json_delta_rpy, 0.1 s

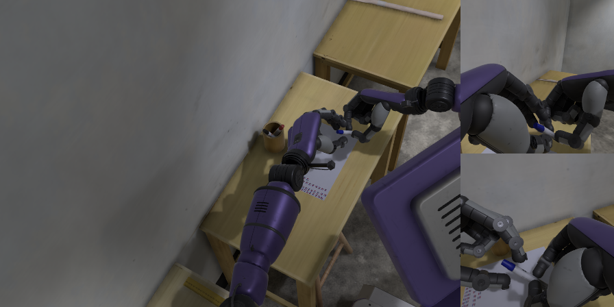R 564 -533 812, 31 62 -72, 85 -52 -7, 0, tips 29 64 195, 31 97 198, 12 77 117, -18 73 104, -38 71 94. L 586 -489 862, -38 -63 -68, -63 72 -31, 28, tips 26 -55 217, 41 -109 219, 11 -109 219, -17 -70 116, -37 -68 104. Camera 194 469 2432, 37 -39 -85, -85 -51 -14

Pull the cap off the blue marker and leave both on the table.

{"left": {"grip": 0.15, "thumb": {"thumb_x": -0.1, "thumb_y": -2.4, "thumb_z": 0.0}, "index": {"index_x": -0.3, "index_y": 2.3, "index_z": 0.0}, "middle": {"middle_x": -0.2, "middle_y": 1.5, "middle_z": 0.0}}}
